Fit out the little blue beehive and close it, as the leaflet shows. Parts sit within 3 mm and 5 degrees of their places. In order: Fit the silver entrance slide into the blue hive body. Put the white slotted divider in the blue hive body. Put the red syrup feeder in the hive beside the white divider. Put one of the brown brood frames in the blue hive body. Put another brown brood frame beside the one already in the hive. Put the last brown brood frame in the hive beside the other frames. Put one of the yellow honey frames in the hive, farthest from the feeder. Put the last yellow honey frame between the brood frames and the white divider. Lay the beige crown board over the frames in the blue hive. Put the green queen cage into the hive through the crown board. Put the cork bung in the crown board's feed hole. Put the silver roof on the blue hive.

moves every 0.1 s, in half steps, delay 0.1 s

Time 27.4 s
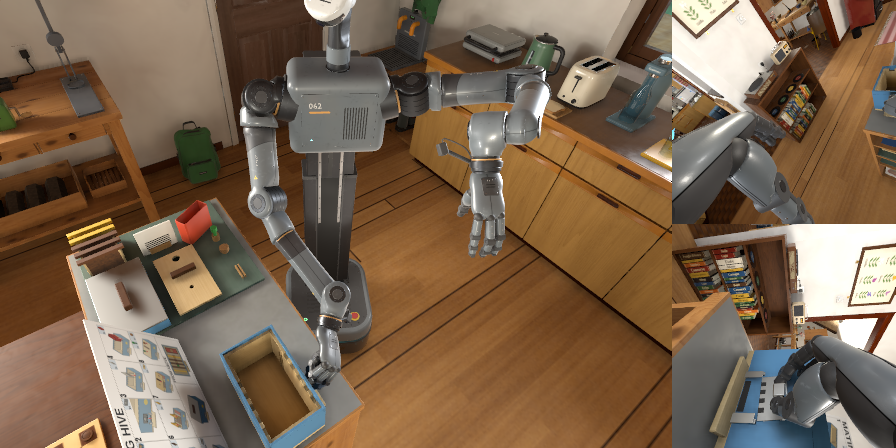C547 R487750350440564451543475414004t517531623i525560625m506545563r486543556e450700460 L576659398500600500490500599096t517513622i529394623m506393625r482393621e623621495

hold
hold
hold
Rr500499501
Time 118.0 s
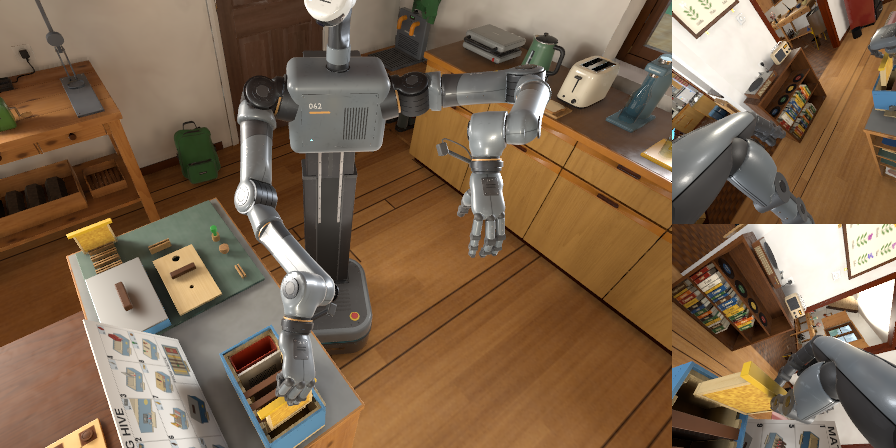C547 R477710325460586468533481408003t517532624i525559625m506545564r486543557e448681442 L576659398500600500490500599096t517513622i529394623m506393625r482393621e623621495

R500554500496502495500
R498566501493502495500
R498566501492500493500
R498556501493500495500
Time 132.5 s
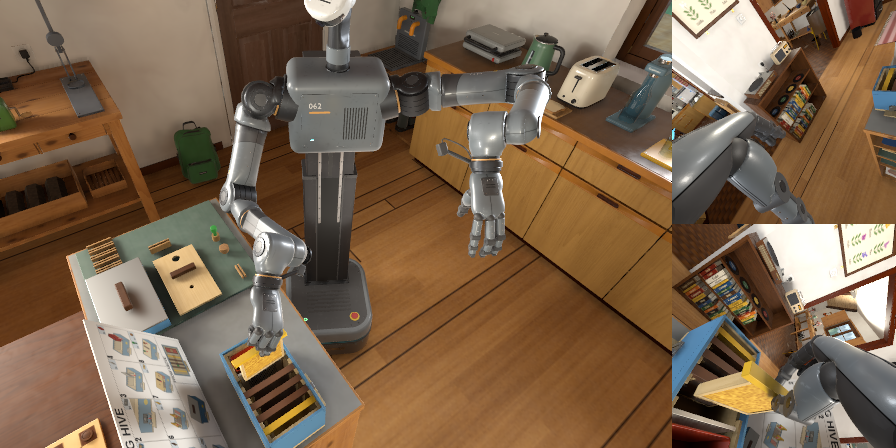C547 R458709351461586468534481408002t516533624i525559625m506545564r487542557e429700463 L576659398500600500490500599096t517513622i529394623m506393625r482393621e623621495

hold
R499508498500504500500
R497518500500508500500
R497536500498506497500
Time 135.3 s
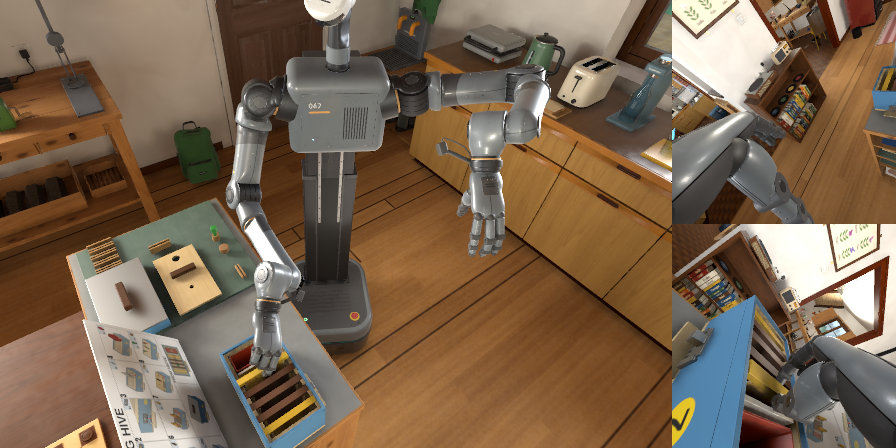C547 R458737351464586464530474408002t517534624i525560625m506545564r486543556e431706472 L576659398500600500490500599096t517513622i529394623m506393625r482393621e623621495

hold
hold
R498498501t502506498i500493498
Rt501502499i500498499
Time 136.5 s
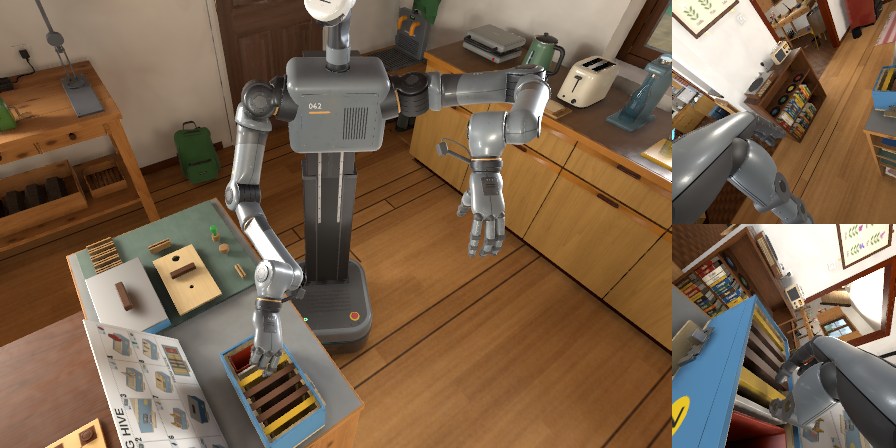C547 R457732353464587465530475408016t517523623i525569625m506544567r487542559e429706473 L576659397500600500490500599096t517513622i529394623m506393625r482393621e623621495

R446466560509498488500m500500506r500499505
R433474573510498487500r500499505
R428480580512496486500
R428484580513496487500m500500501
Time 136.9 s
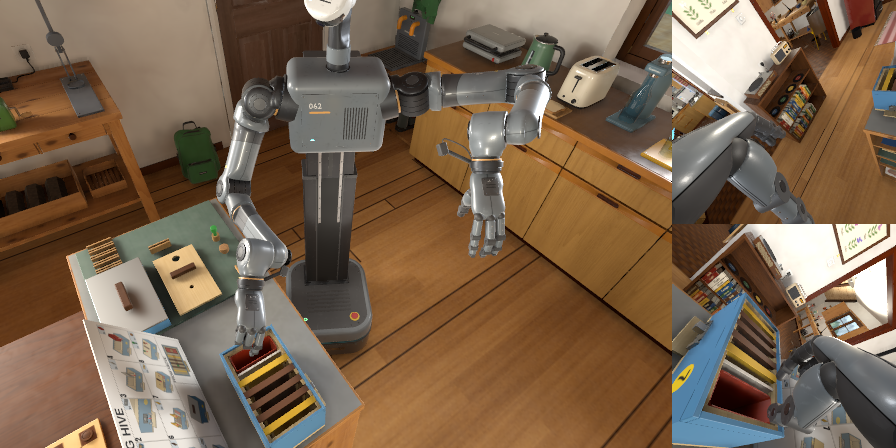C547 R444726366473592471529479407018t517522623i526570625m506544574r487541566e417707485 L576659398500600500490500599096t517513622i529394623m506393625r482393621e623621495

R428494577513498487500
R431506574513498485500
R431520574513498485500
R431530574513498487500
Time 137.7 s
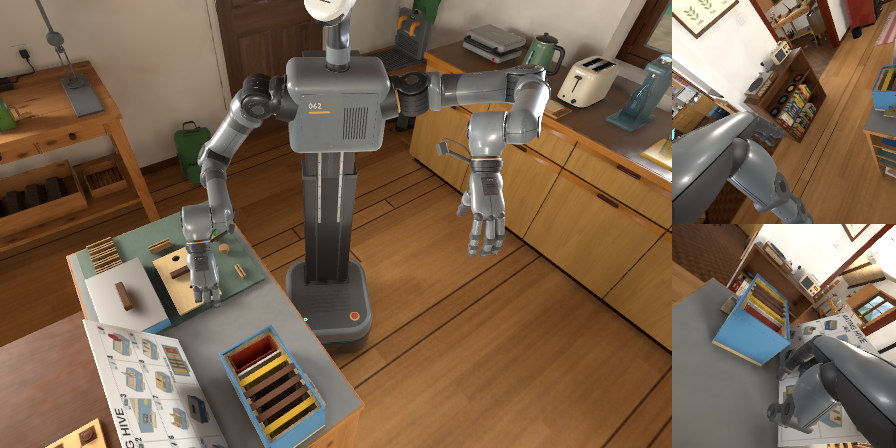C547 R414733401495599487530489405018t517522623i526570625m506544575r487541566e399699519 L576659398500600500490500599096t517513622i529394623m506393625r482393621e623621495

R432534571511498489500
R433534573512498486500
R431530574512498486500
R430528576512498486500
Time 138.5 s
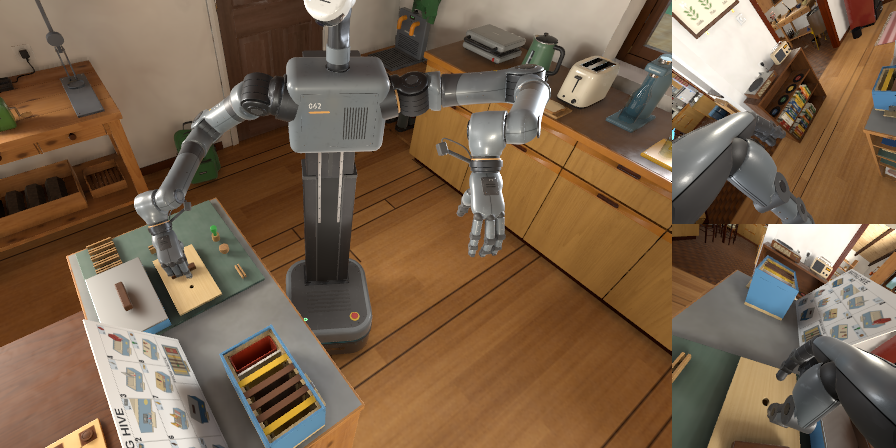C547 R384747434515599504532499405018t517522623i526570625m506544575r487541566e394686538 L576659398500600500490500599096t517513622i529394623m506393625r482393621e623621495

R469530535506498495500
R484522515
R495512504502500499500
hold
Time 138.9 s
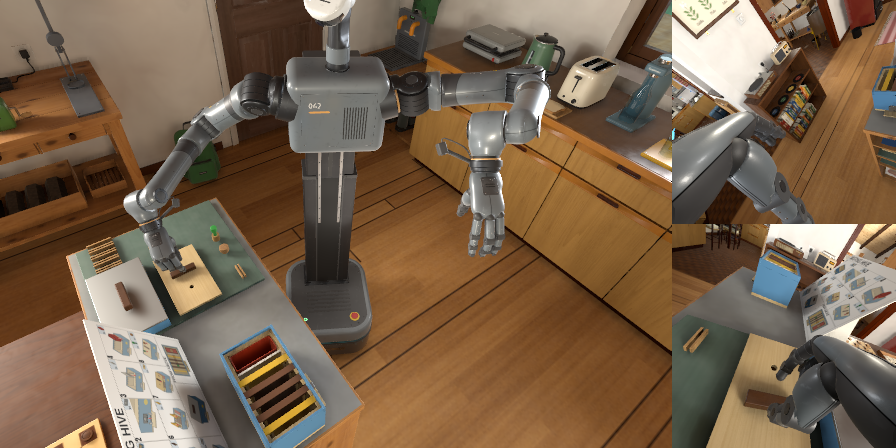C547 R378752441519598508533501406018t517522623i526570625m506544575r487541566e394686538 L576659398500600500490500599096t517513622i529394623m506393625r482393621e623621495

hold
hold
R498510501
R497520500
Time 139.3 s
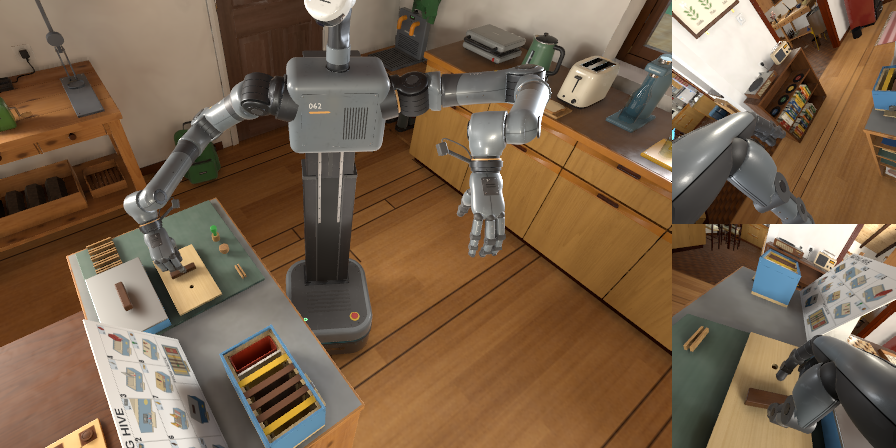C547 R379753441519598508533501406018t517522623i526570625m506544575r487541566e394686538 L576659398500600500490500599096t517513622i529394623m506393625r482393621e623621495

R497524500
R500524500
R500522500
R500516500
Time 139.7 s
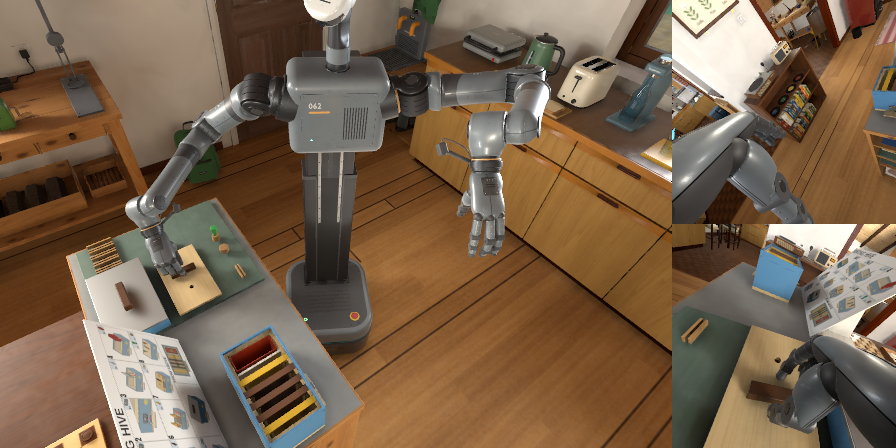C547 R378759441519598508533501406018t517522623i526570625m506544575r487541566e395688536 L576659398500600500490500599096t517513622i529394623m506393625r482393621e623621495

R498508501
hold
R500500500
hold
Rt500502500i500497500
Rt500505500i500495500
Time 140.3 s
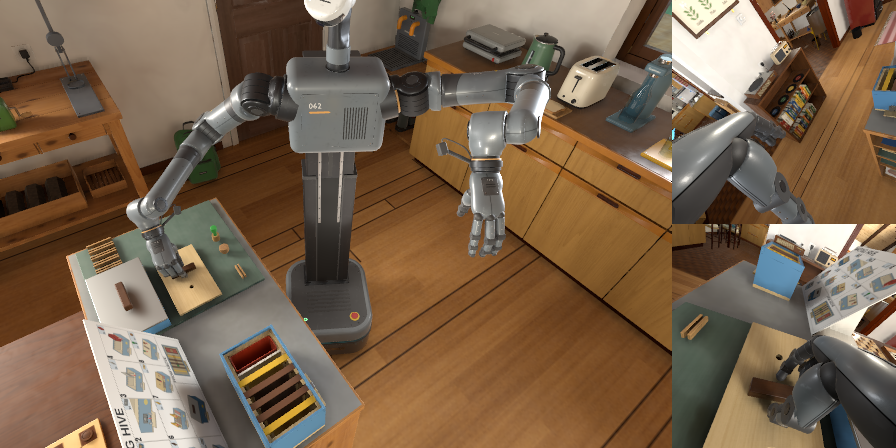C547 R378760441519598508533501406017t517523623i526570625m506544575r487541566e395689536 L576659398500600500490500599096t517513622i529394623m506393625r482393621e623621495

Ri500495500
Rt500504500i500494500
Rt500504500i500494500
Ri500494500
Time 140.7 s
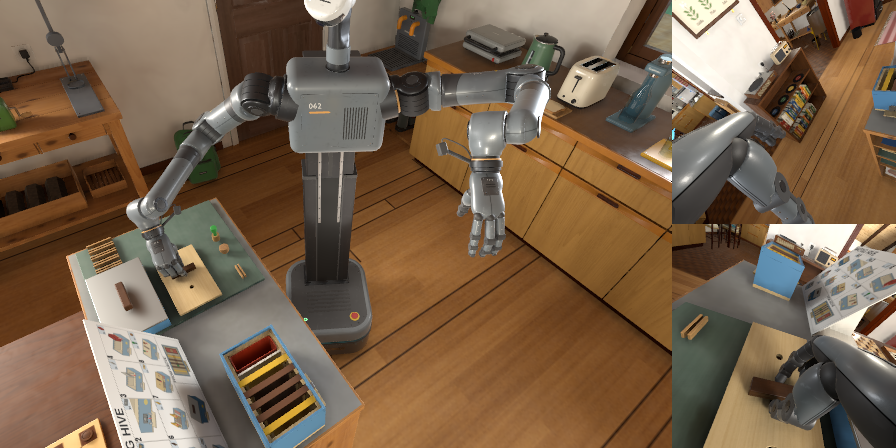C547 R378759441519598508533501406009t517528624i525563625m506544575r487541566e395689536 L576659398500600500490500599096t517513622i529394623m506393625r482393621e623621495

Rt500504500i500500499
Rt500502500i500496499
Rt501508498i499490497m500500498r500500498
Rt501514496i498483495m500500497r500500497
R500498500t502516495i499482493m500500497
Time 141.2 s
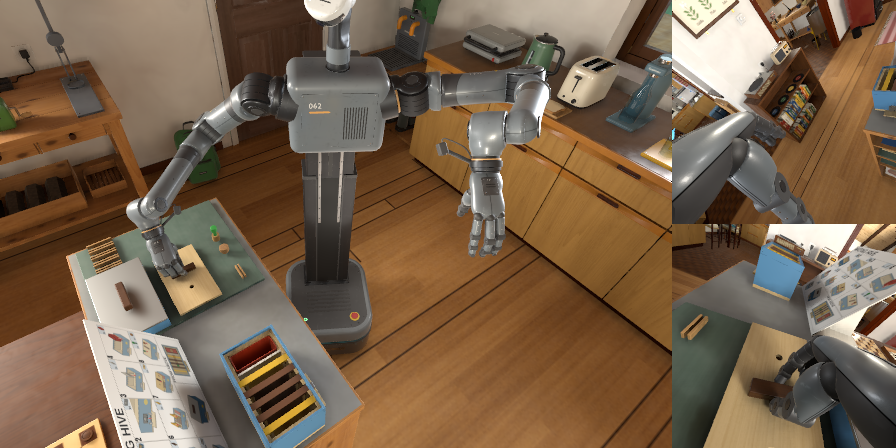C547 R378759441519598508533501406006t517530624i525561625m506544573r487541565e395689536 L576659398500600500490500599096t517513622i529394623m506393625r482393621e623621495

R500486500t502517495i498482493m500500497r500500497
R502470499t502512497i499488496m500500497r500500497
R508448494t503507498i499492497m500500497
R518430484500498500500m500500497r500500497
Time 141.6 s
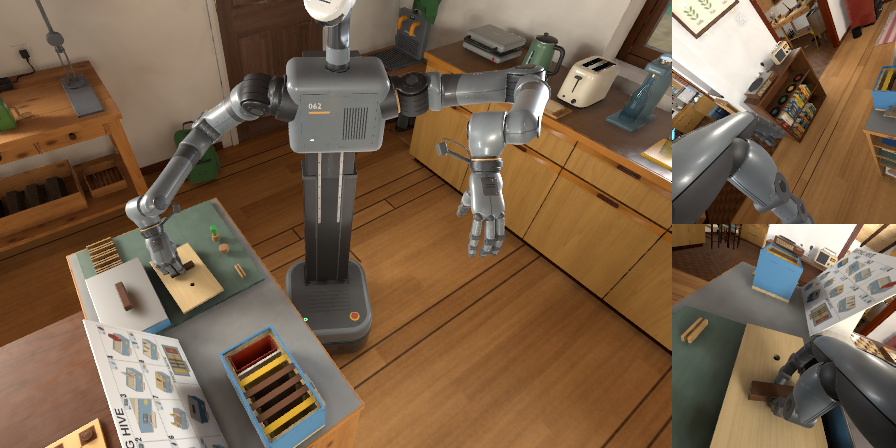C547 R378756441519598508533501406005t515530623i525560625m506544570r487541562e394688537 L576659397500600500490500599096t517513622i529394623m506393625r482393621e623621495

R534428463t503510498i499490497m500500497
R548438445t503512497i499488496m500500497r500501497
R558446434500500500500t503514496i499486495m500500497
R561448429t503515496i499484494r500501498
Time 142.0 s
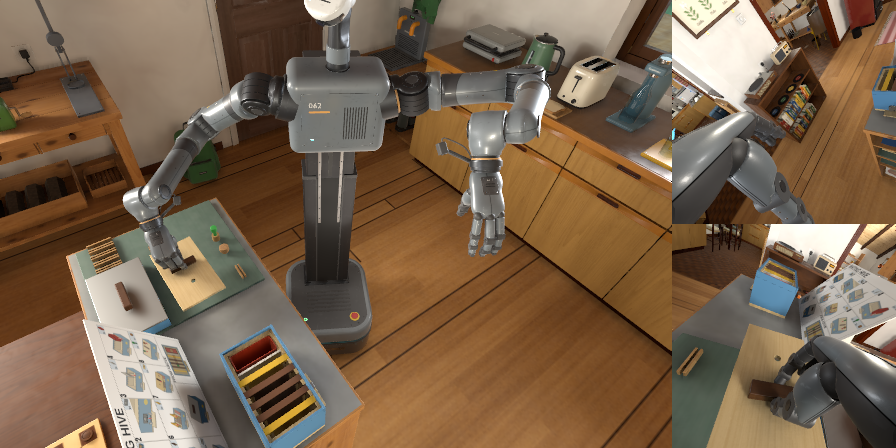C547 R385742434519598508533501406005t516530623i525560625m506544566r487541559e391685535 L576659398500600500490500599096t517513622i529394623m506393625r482393621e623621495

R563450431498500501500t503516495i498483493m500501498r500501499
R563450431t503517495i498482493r500501499
R561458429t504517495
R564466427500500503500
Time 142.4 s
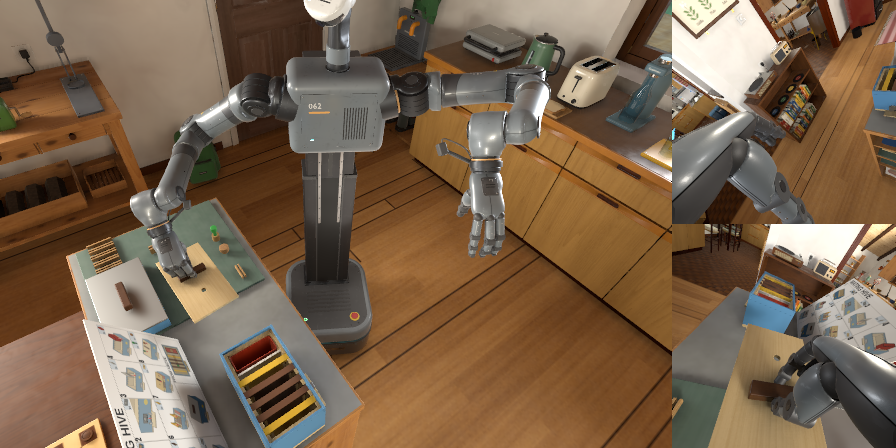C547 R399731417518598508533501406005t515530623i525560625m506545563r486542557e388686524 L576659398500600500490500599096t517513622i529394623m506393625r482393621e623621495

R566474423
R566480423
R568482421
R568484421498502501500
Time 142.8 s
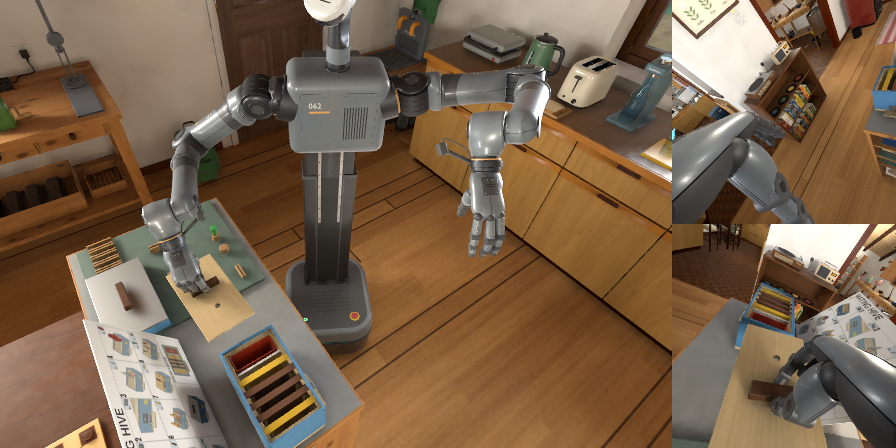C547 R415725398516598508534502406005t515530623i525560625m506545563r486543557e387687502 L576659397500600500490500599096t517513622i529394623m506393625r482393621e623621495

R568482421
R569484423
R568488421
R568492421
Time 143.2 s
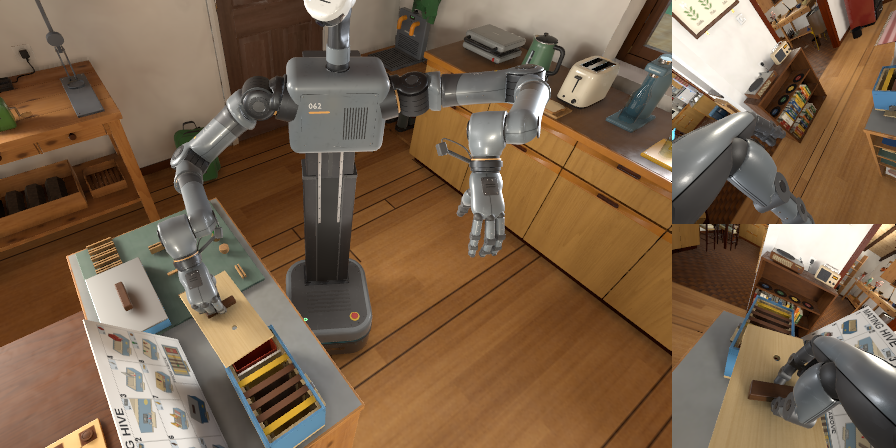C547 R430722380516598508533502406005t516530623i525560625m506545563r486543557e393689482 L576659398500600500490500599096t517513622i529394623m506393625r482393621e623621495

R569498420498500501500
R569502420
R569506420497502502500
R569508423
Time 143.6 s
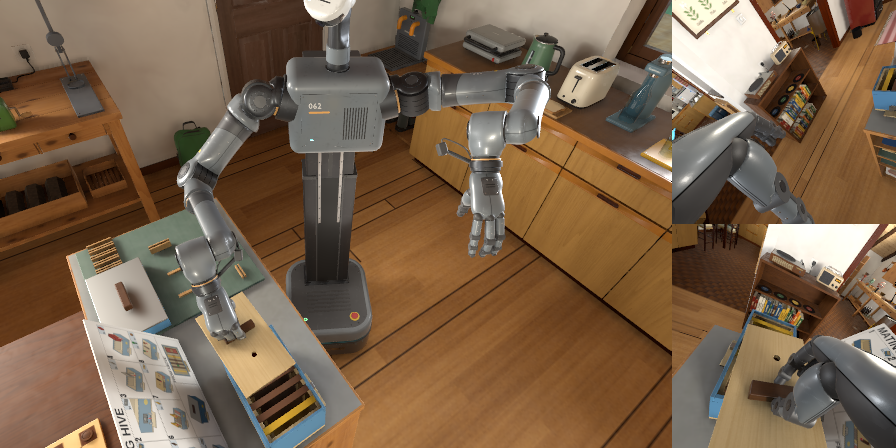C547 R444721365515599508533503406005t516530623i525560625m506545563r486543557e402688468 L576659397500600500490500599096t517513622i529394623m506393625r482393621e623621495

R559514433
R548520447t506517495
R527524469
R510522490
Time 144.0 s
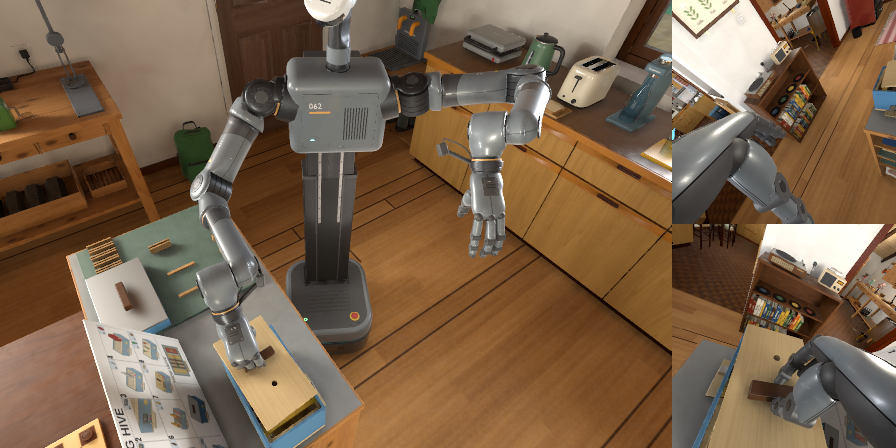C547 R458725349514599507533502405005t516530623i525560625m506545563r486543557e417685453 L576659397500600500490500599096t517513622i529394623m506393625r482393621e623621495

R500514500
hold
hold
hold
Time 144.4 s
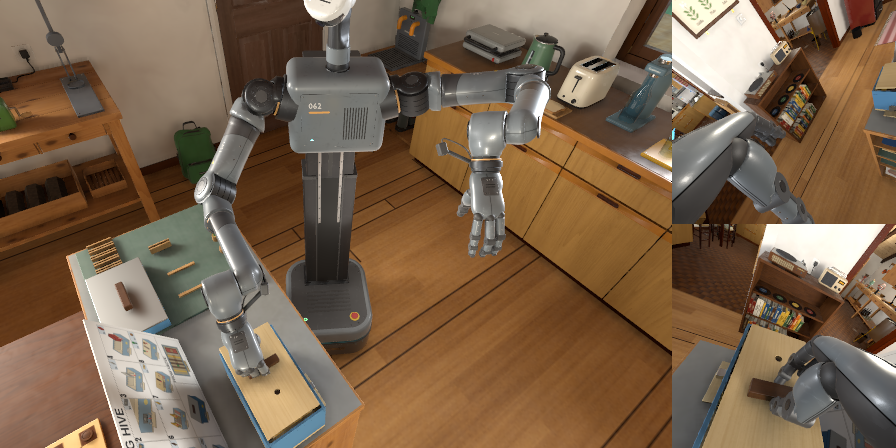C547 R458728348514599507532502405006t517530623i525560625m506545563r486543557e417686453 L576659398500600500490500599096t517513622i529394623m506393625r482393621e623621495

Rt503517495r500498501
hold
hold
Rt504517495r500498501
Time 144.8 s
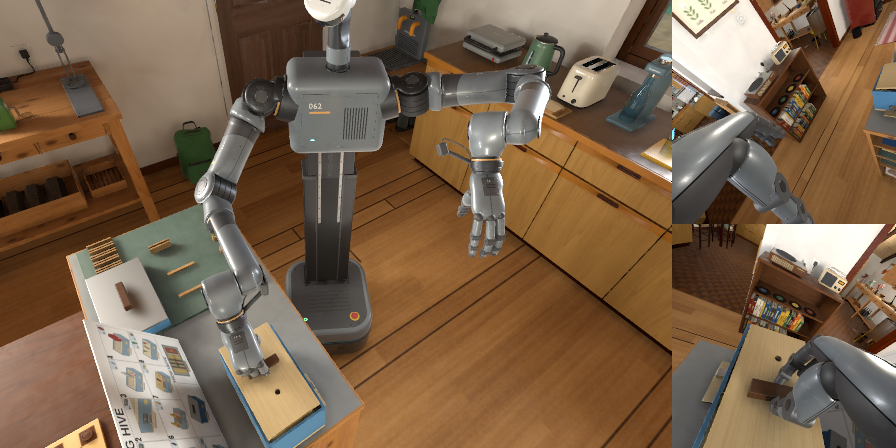C547 R458728348514599507532502405006t517530623i525560625m506545563r487541557e417686453 L576659397500600500490500599096t517513622i529394623m506393625r482393621e623621495

hold
Rr500498501
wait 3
R500500500497502500500
R502506499496504498500
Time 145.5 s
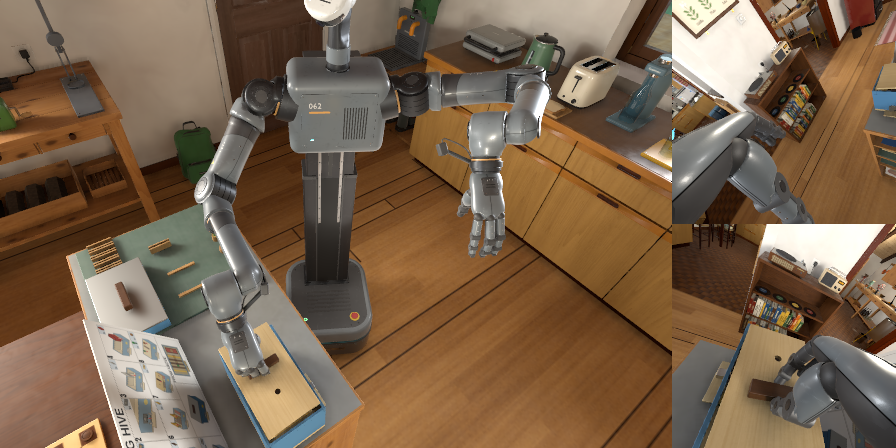C547 R458728348514599506532502405006t517530623i525560625m506545563r487538559e417686453 L576659397500600500490500599096t517513622i529394623m506393625r482393621e623621495

R503510500495504497500
R501510502496502498500
R501508502
R503506500
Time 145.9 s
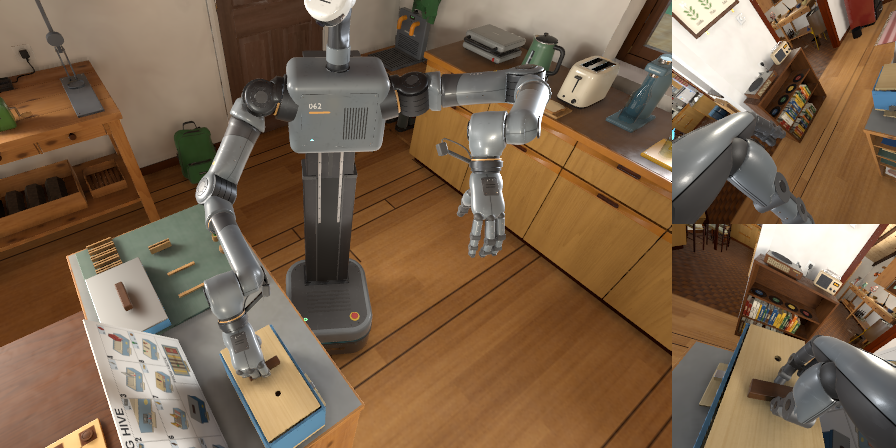C547 R459730348516599503530498405006t517530623i525560625m506545563r487538559e417688455 L576659398500600500490500599096t517513622i529394623m506393625r482393621e623621495

R507504499
R506502498500500497500
R502506499499500493500
R497508500500500490500
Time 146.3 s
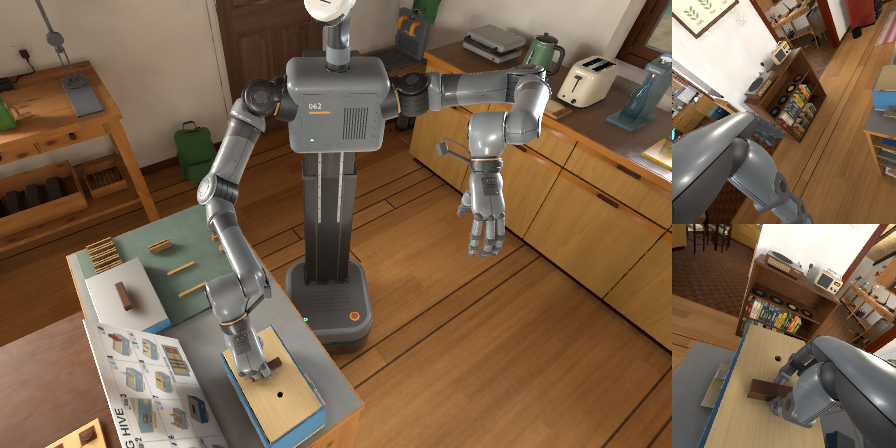C547 R460731348517598504530498405006t517530623i525559625m506545563r487538559e418688455 L576659398500600500490500599096t517513622i529394623m506393625r482393621e623621495

R496510501
R497508500
R500504500
hold
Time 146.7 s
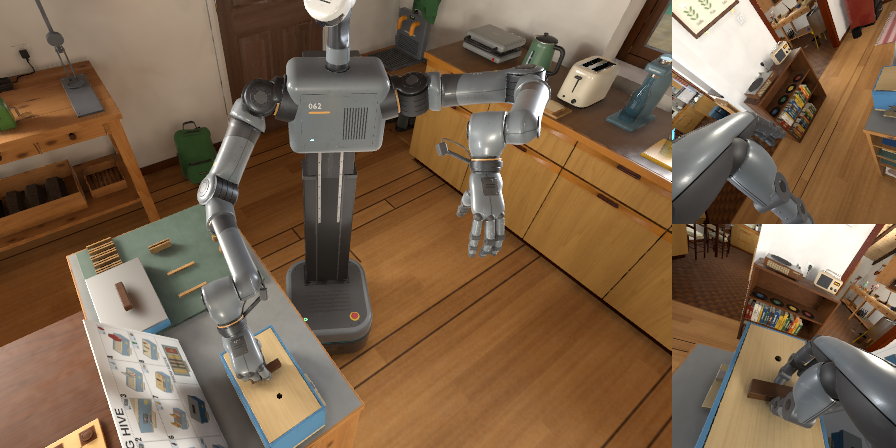C547 R459733348521598504530497405006t517530623i525560625m506545563r487538559e418689455 L576659397500600500490500599096t517513622i529394623m506393625r482393621e623621495

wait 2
Rt503512497i499488496
Rt501504499i500496499
Rt500499500i500501500
R498496501t500499500i500501500
Rt500498500i500501500
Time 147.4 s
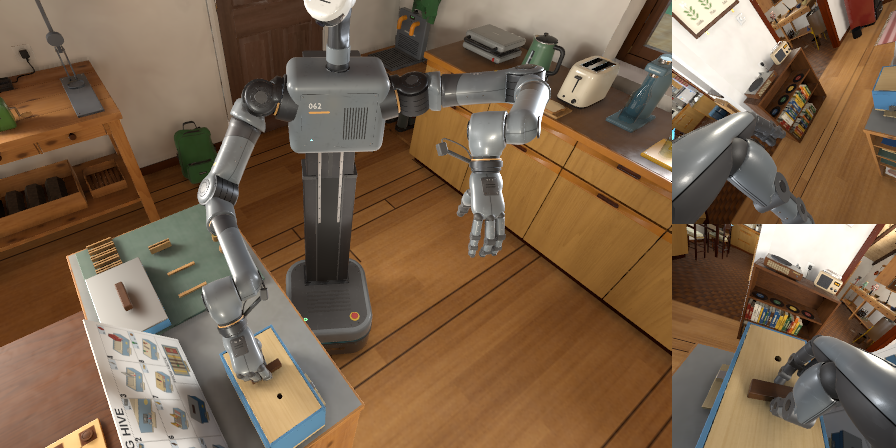C547 R459733348521598504530497405007t516529624i525561626m506545563r487538559e418689455 L576659398500600500490500599096t517513622i529394623m506393625r482393621e623621495

R500494500t500498500i500502500
R500484500t501494500i501507499m500499502r500500502
R500470503t500493500i501510499m500500506r500501505
R494456512506502498500t500496500i501507500m500500506
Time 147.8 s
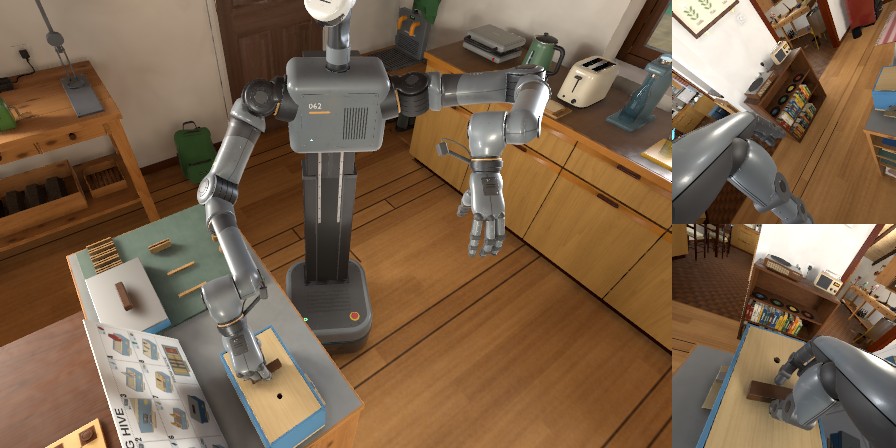C547 R459731348521598503530497405012t517526624i525564625m506545564r487538559e418688455 L576659398500600500490500599096t517513622i529394623m506393625r482393621e623621495

R487450525511502494500i500503500m500500506r500501505
R476466547519502488500m500500505r500501503
R465488566526504485500m500499505r500501502
R458502576530504484500
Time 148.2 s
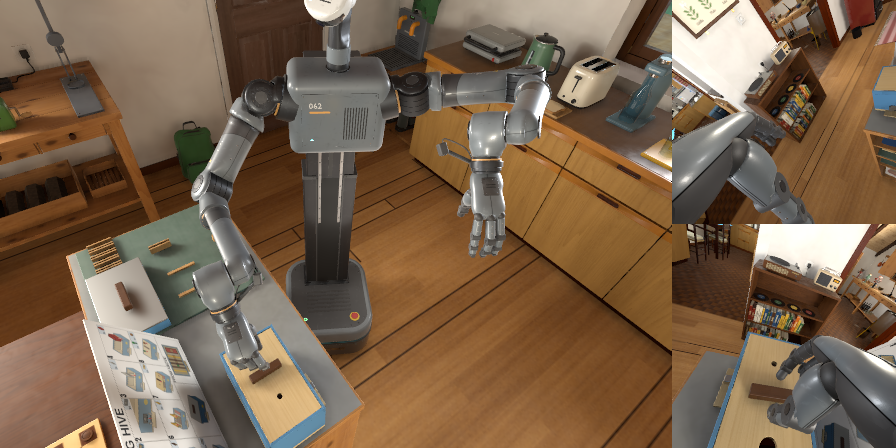C547 R457722354525596511528503404019t517522624i526571625m506544572r487540565e413687457 L576659398500600500490500599096t517513622i529394623m506393625r482393621e623621495

R458506579532504483500r500500501
R458508579534504481500
R458510579534504481500
R458510579532504482500
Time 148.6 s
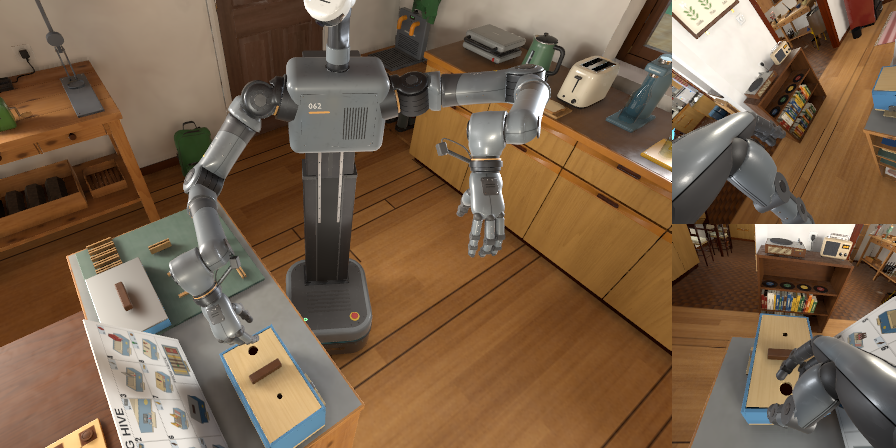C547 R447723374540586533526524406019t517522624i526571625m506543575r487540567e403690469 L576659398500600500490500599096t517513622i529394623m506393625r482393621e623621495

R457510582529504482500
R455512589523504487500
R452514594517506492500
R451516597511506494500
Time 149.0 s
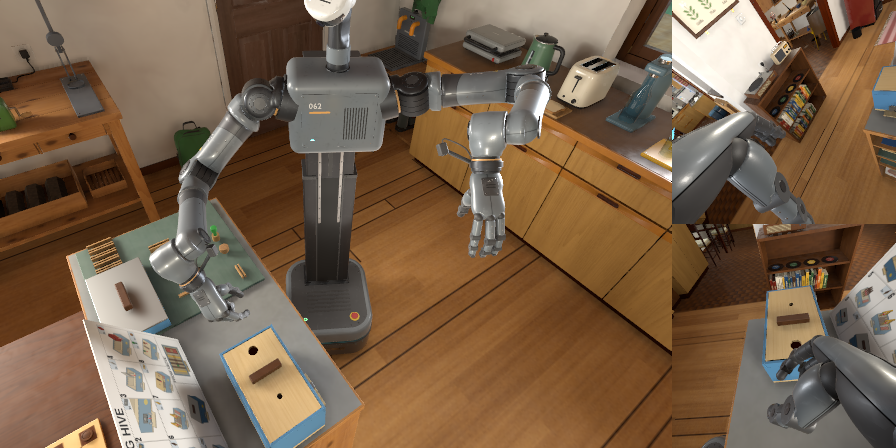C547 R437725392550574546526538411019t517522624i526571625m506543575r487540567e396692483 L576659397500600501490499599096t517513622i529394623m506393625r482393621e623621495

R452516598506506495500
R454516600506506495500
R454516600508506497500
R453518595508506497500
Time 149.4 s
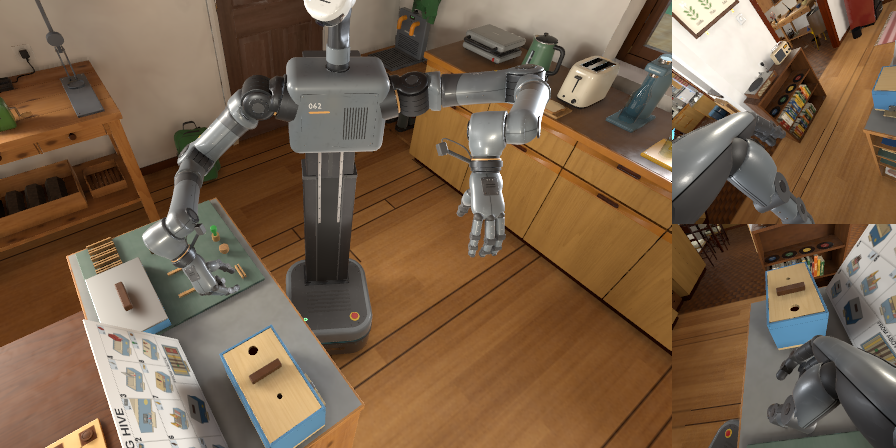C547 R427728414555569546522541412019t517522624i526571625m506543575r487540567e391692505 L576659398500600500490500599096t517513622i529394623m506393625r482393621e623621495

R451518597505506496500
R454518597503506498500
R454516597502506499500
R454518597492506503500
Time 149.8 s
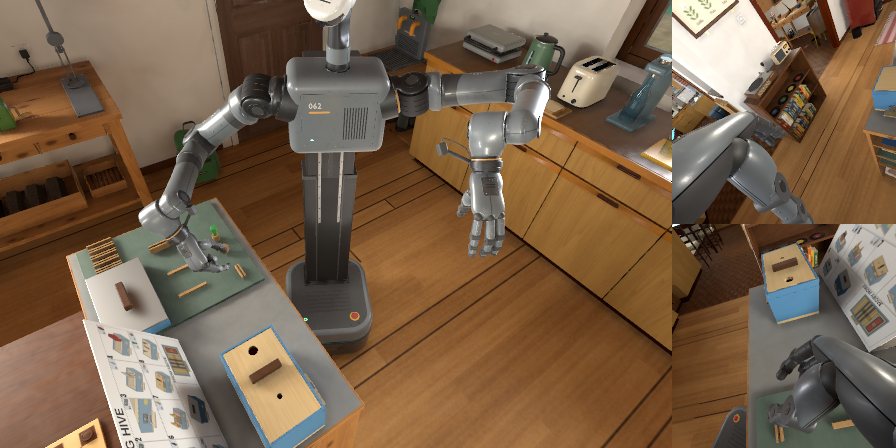C547 R418731433558568545519543412019t517522624i526571625m506543575r487540567e391690522 L576659398500600501490499599096t517513622i529394623m506393625r482393621e623621495

R454520597483504508500
R457520597477504510500
R457520597476506511500
R457522600474506513500
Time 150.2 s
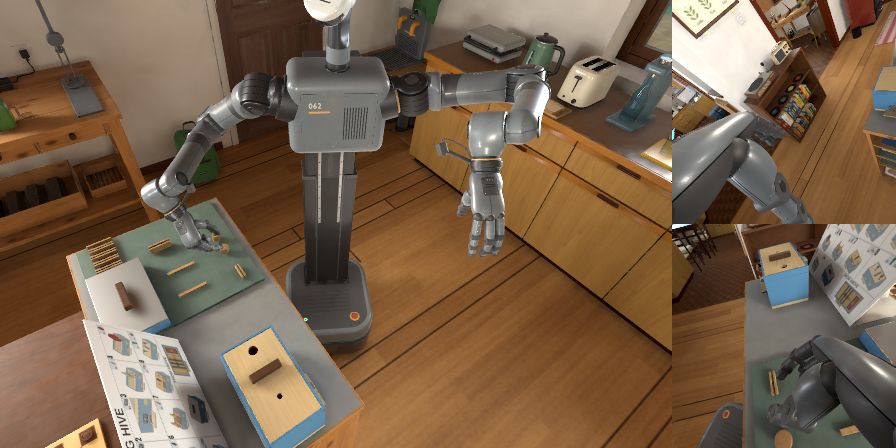C547 R408735454556575535513533407019t517522624i526571625m506543575r487540567e399686546 L576659398500600501490500599096t517513622i529394623m506393625r482393621e623621495

R457524597473506511500e585484583
R458526586476506511500e594506556
R467528572480504510500e591522528
R481528543488502504500e561526506
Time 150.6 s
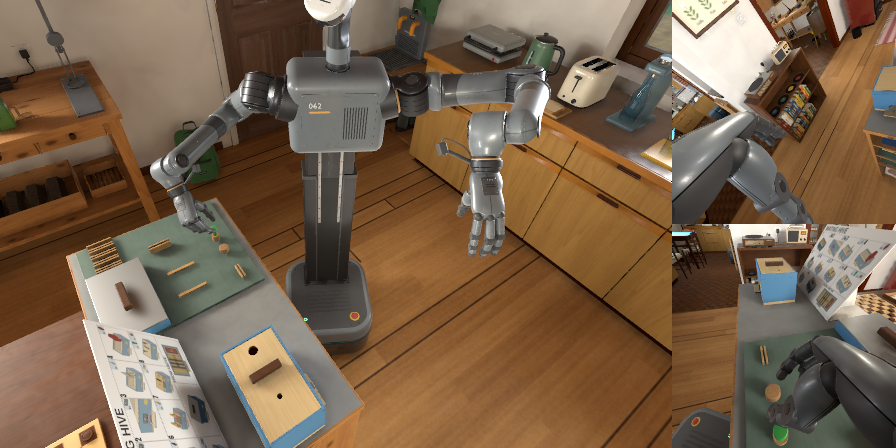C547 R397741477549586514505513401019t517522624i526571625m506543575r487540567e423685565 L576659398500600500490500599096t517513622i529394623m506393625r482393621e623621495

R491524517496500501500e529522492
R498514504
hold
hold
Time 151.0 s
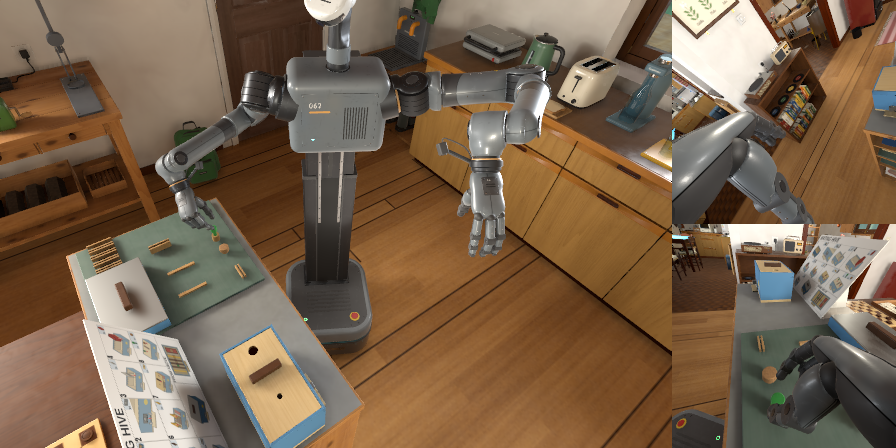C547 R395746481548587511505510401019t517522624i526571625m506543575r487540567e427688565 L576659397500600500490500599096t517513622i529394623m506393625r482393621e623621495

hold
R498508501
R498520501
R498524501
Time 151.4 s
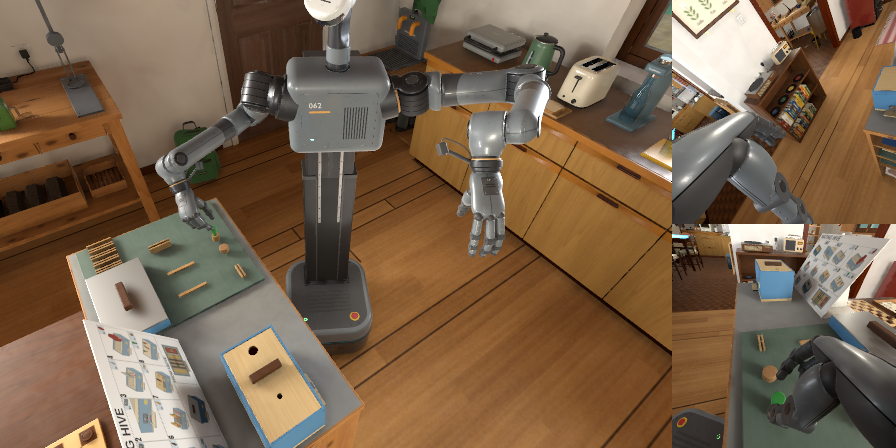C547 R395746482548587511505510401019t517522624i526571625m506543575r487540567e427688564 L576659398500600500490500599096t517513622i529394623m506393625r482393621e623621495

R498524501
R500520500501500502500
R500516500
R500510500
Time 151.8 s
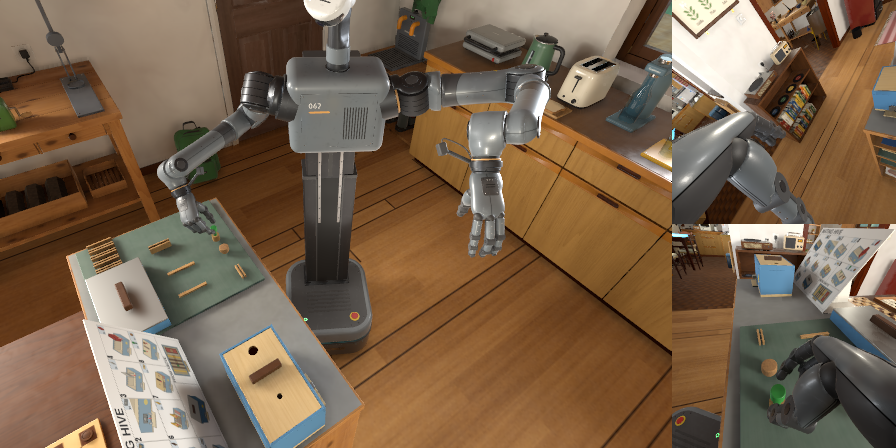C547 R395751482548587511505510401019t517522624i526571625m506543575r487540567e427689563 L576659398500600500490500599096t517513622i529394623m506393625r482393621e623621495

hold
hold
hold
Rt500505500i499495500
hold
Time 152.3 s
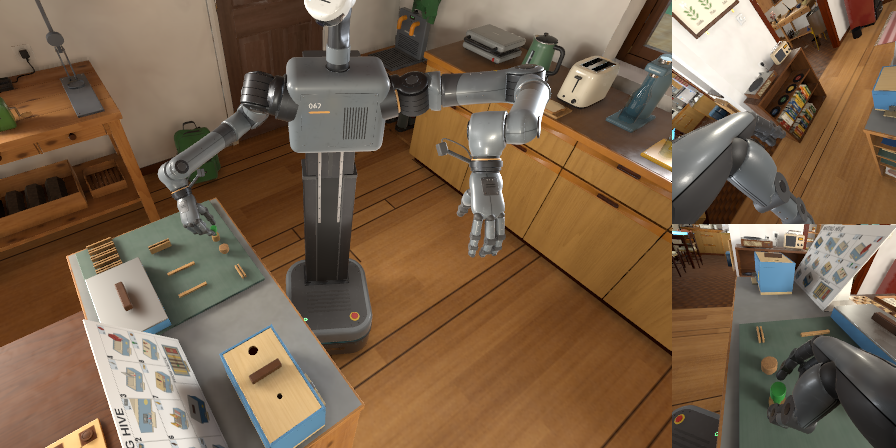C547 R395753482548587512505511401019t517522624i526571625m506543575r487540567e427690563 L576659398500600500490500599096t517513622i529394623m506393625r482393621e623621495

Rt500505500i499495500
Rt500504500i499495500
Rt500504500i499495500
Rt500504500i499495500
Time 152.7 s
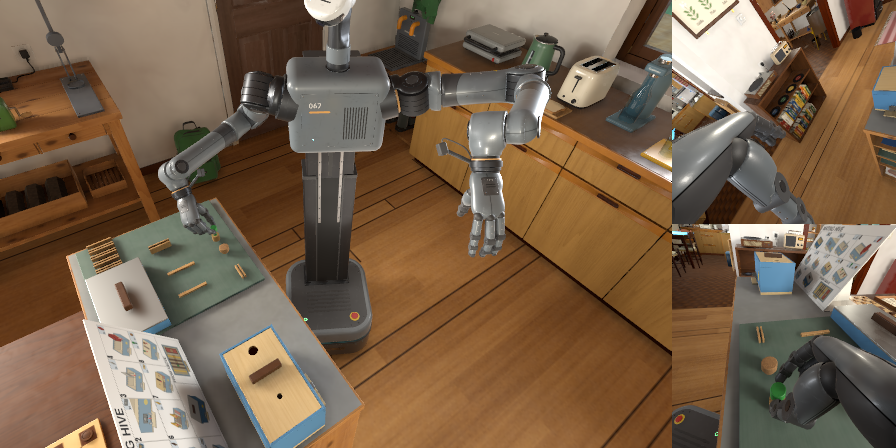C547 R395753482548587511505511401008t517528624i525563625m506543575r487540567e427689563 L576659398500600500490500599096t517513622i529394623m506393625r482393621e623621495

Rt500501500i500498500
Rt501505499i500495498m500500499r500500499
Rt501509498i499491497m500500497r500500497
Rt501511497i499490496
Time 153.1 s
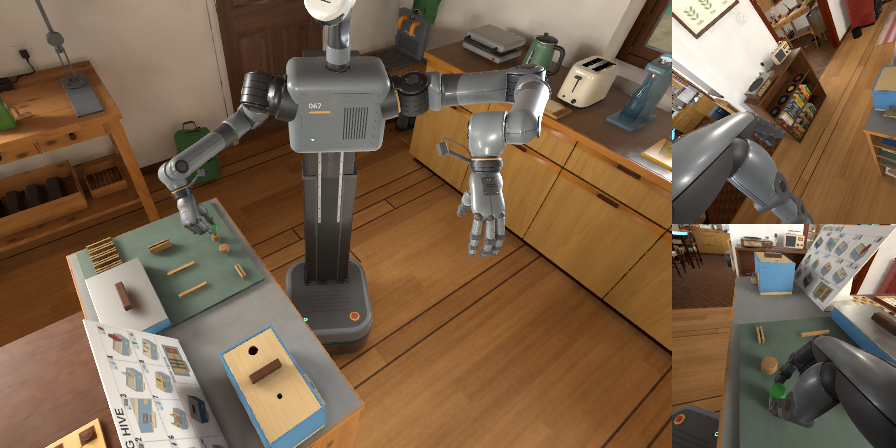C547 R395753482548587511505510401007t516529624i525562625m506543574r487540566e427689563 L576659398500600500490500599096t517513622i529394623m506393625r482393621e623621495

R500492500m500500497r500500497
R500480500t502511497i499489497m500500497r500500497
R503460498m500500497r500500497
R507438492m500500497r500500497
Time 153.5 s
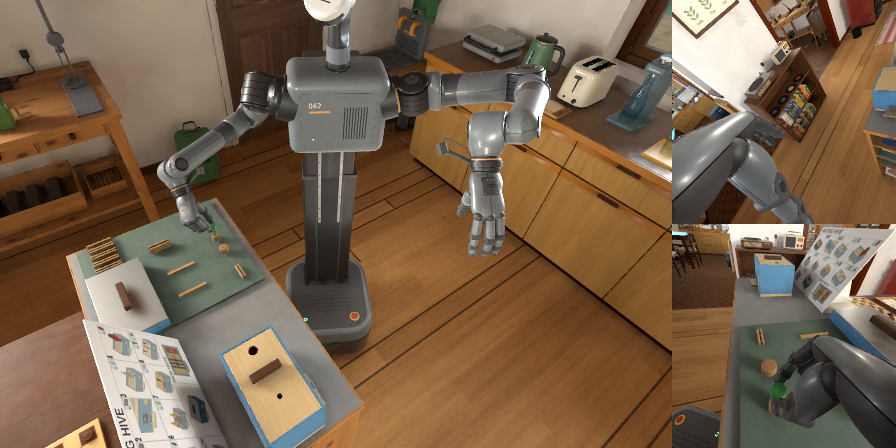C547 R395748481547587511505510401005t515530623i525562625m506544570r487540562e427688564 L576659398500600500490500599096t517513622i529394623m506393625r482393621e623621495

R513432475
R526440449t503510497m500500497r500501497
R537448430
R543456418m500500497r500501498
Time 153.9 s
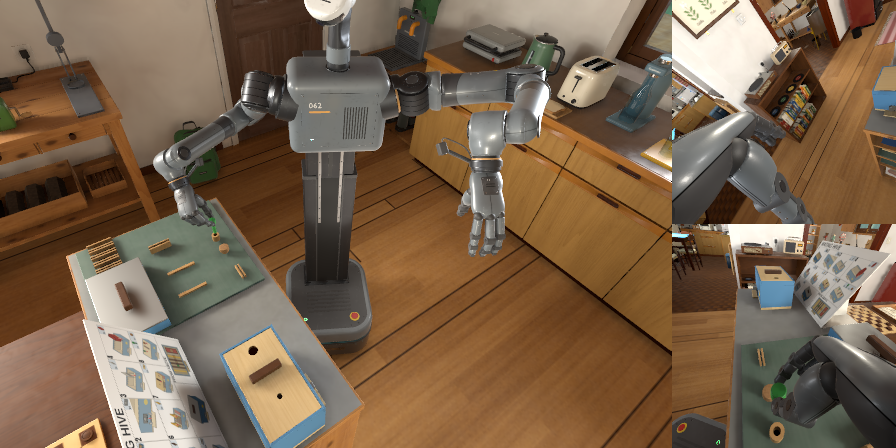C547 R400734471547587511505510401006t515530623i525562625m506544566r487541558e423688563 L576659398500600500490500599096t517513622i529394623m506393625r482393621e623621495

R543462413
R543462413
R545460414i499489496m500501499r500501499e467532445
R545460414
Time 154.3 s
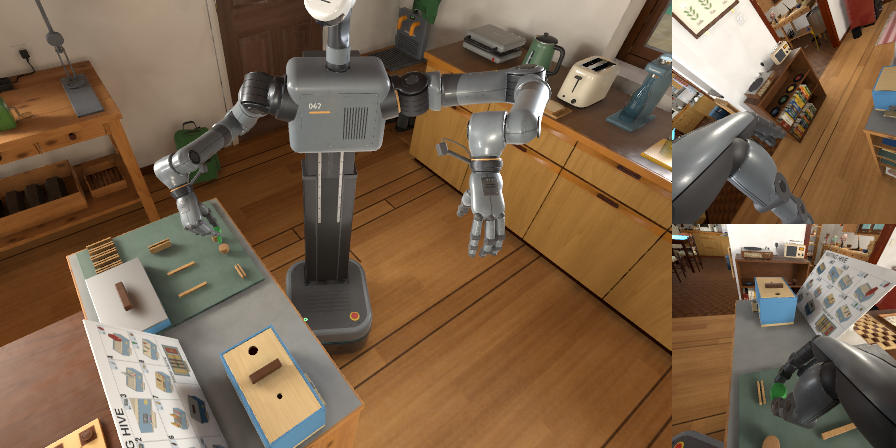C547 R410726452547587511505510401006t516530623i525562625m506544564r487542557e415694553 L576659398500600500490500599096t517513622i529394623m506393625r482393621e623621495

R545462414
R543466413
R545468411
R545472411
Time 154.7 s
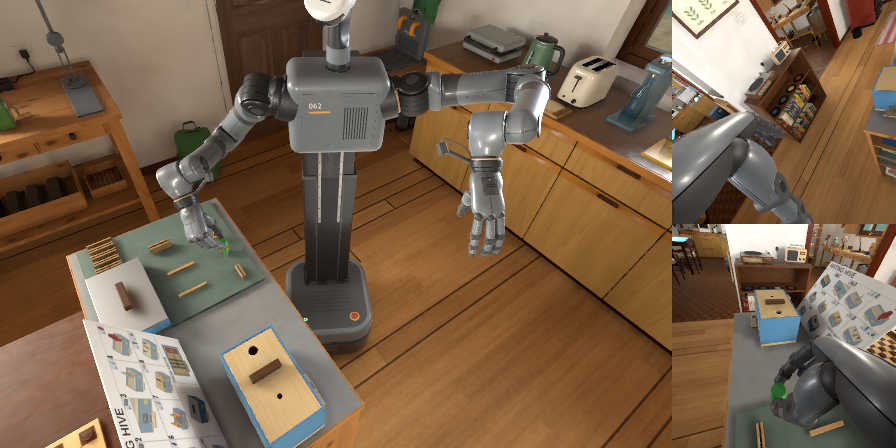C547 R419719434548587511505510401006t515530623i525561625m506545564r487542556e408698540 L576659398500600500490500599096t517513622i529394623m506393625r482393621e623621495

R544474410
R544474410
R546472410
R546474410e499508402
